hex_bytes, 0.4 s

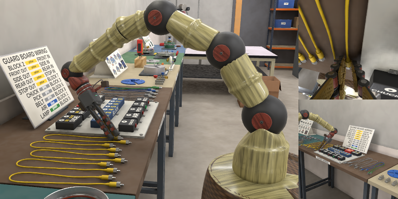R -131 437 1116, 57 76 -32, 15 29 95, 12. Base. Camera 1322, 0 27 96, 100 -1 0

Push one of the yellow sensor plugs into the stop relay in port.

7827F76FA7F78537E7FFF800800800
